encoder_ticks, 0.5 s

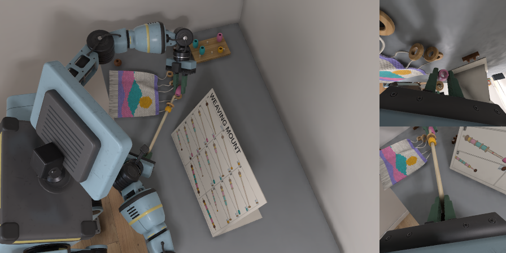R joints 108 9 -86 122 -140 73 57, 397 144 48, 39 59 -71, 84 -54 1, 9. L joints 121 56 -95 57 -43 95 48, 560 393 54, -18 -69 -70, 77 -54 34, 23. Torso joints 306. Base. Camera 407 -418 1440, 11 42 -90, 98 -18 3
3274,2148,1068,3437,458,2883,2692,9,3430,2688,972,2701,1556,3131,2598,23,306,0,0,2048

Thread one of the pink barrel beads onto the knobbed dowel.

3274,2148,1068,3437,457,2883,2692,0,3454,2721,981,2780,1555,3118,2652,0,306,0,0,2048
